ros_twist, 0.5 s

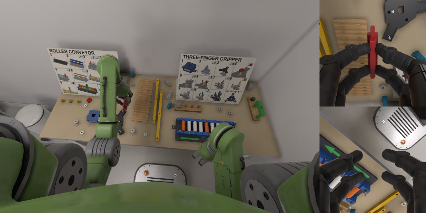R 216 -180 161, 0 0 -100, -70 72 0, 26, tips 18 -21 146, 18 21 147, -18 21 146, -18 -21 146. L 454 224 176, 0 0 -100, 8 100 0, 2, tips 18 9 146, 18 -9 146, -18 -8 146, -18 10 146. Base. Camera 95 6 811, 47 4 -88, 8 -100 0

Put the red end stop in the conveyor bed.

right_twist: {linear: {x: 0.000, y: -0.003, z: 0.000}, angular: {x: 0.00, y: 0.00, z: 0.00}}
right_gripper: {position: 0.026}
right_thumb: {thumb_x: 0.000, thumb_y: 0.000, thumb_z: 0.000}
right_index: {index_x: 0.000, index_y: 0.000, index_z: 0.000}
right_middle: {middle_x: 0.000, middle_y: 0.000, middle_z: 0.000}
right_ring: {ring_x: 0.000, ring_y: 0.000, ring_z: 0.000}
left_twist: {linear: {x: 0.000, y: -0.003, z: 0.001}, angular: {x: 0.00, y: 0.00, z: 0.00}}
left_gripper: {position: 0.000}
left_thumb: {thumb_x: 0.000, thumb_y: 0.000, thumb_z: 0.000}
left_index: {index_x: 0.000, index_y: 0.000, index_z: 0.000}
left_middle: {middle_x: 0.000, middle_y: 0.000, middle_z: 0.000}
left_ring: {ring_x: 0.000, ring_y: 0.000, ring_z: 0.000}
cmd_vel: {linear: {x: -0.002, y: -0.267}, angular: {z: -0.008}}
